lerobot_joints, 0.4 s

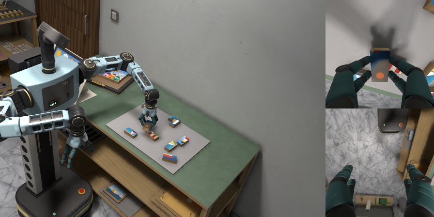R joints 113 48 -97 102 -72 97 144, 461 -191 290, 0 0 -100, 0 100 0, 112, tips 19 -66 131, 19 66 131, -19 66 131, -19 -66 131. L joints 66 82 -79 104 -97 78 40, 424 413 81, 1 0 -100, 96 28 1, 34, tips 18 26 130, 19 -25 131, -19 -25 131, -19 26 131. Torso joints 700. Base. Camera 1186 -836 1301, -38 71 -59, 81 56 15
{"right_j1.pos": 113.5, "right_j2.pos": 47.7, "right_j3.pos": -97.3, "right_j4.pos": 101.5, "right_j5.pos": -72.5, "right_j6.pos": 96.8, "right_j7.pos": 143.9, "right_grip.pos": 100, "right_thumb_x.pos": 18.6, "right_thumb_y.pos": -65.8, "right_thumb_z.pos": 131.2, "right_index_x.pos": 18.6, "right_index_y.pos": 65.7, "right_index_z.pos": 131.2, "right_middle_x.pos": -18.6, "right_middle_y.pos": 65.7, "right_middle_z.pos": 131.2, "right_ring_x.pos": -18.6, "right_ring_y.pos": -65.7, "right_ring_z.pos": 131.2, "left_j1.pos": 65.6, "left_j2.pos": 81.6, "left_j3.pos": -78.5, "left_j4.pos": 104.4, "left_j5.pos": -97.1, "left_j6.pos": 78.0, "left_j7.pos": 39.7, "left_grip.pos": 31, "left_thumb_x.pos": 18.4, "left_thumb_y.pos": 25.6, "left_thumb_z.pos": 130.4, "left_index_x.pos": 18.6, "left_index_y.pos": -25.0, "left_index_z.pos": 130.9, "left_middle_x.pos": -18.6, "left_middle_y.pos": -25.1, "left_middle_z.pos": 130.7, "left_ring_x.pos": -18.6, "left_ring_y.pos": 25.6, "left_ring_z.pos": 130.7, "t1.pos": 700.1, "forward.pos": 0.0, "left.pos": 0.0, "turn_left.pos": 0.0}

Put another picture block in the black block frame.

{"right_j1.pos": 113.5, "right_j2.pos": 47.6, "right_j3.pos": -97.3, "right_j4.pos": 101.5, "right_j5.pos": -72.6, "right_j6.pos": 96.8, "right_j7.pos": 143.9, "right_grip.pos": 100, "right_thumb_x.pos": 18.6, "right_thumb_y.pos": -65.8, "right_thumb_z.pos": 131.2, "right_index_x.pos": 18.6, "right_index_y.pos": 65.7, "right_index_z.pos": 131.2, "right_middle_x.pos": -18.6, "right_middle_y.pos": 65.7, "right_middle_z.pos": 131.2, "right_ring_x.pos": -18.6, "right_ring_y.pos": -65.7, "right_ring_z.pos": 131.2, "left_j1.pos": 61.1, "left_j2.pos": 102.9, "left_j3.pos": -81.3, "left_j4.pos": 114.3, "left_j5.pos": -92.4, "left_j6.pos": 69.5, "left_j7.pos": -14.3, "left_grip.pos": 17, "left_thumb_x.pos": 18.4, "left_thumb_y.pos": 17.3, "left_thumb_z.pos": 128.1, "left_index_x.pos": 18.6, "left_index_y.pos": -11.0, "left_index_z.pos": 126.9, "left_middle_x.pos": -18.6, "left_middle_y.pos": -10.9, "left_middle_z.pos": 126.7, "left_ring_x.pos": -18.6, "left_ring_y.pos": 11.7, "left_ring_z.pos": 127.1, "t1.pos": 700.1, "forward.pos": 0.2, "left.pos": 0.0, "turn_left.pos": 0.0}
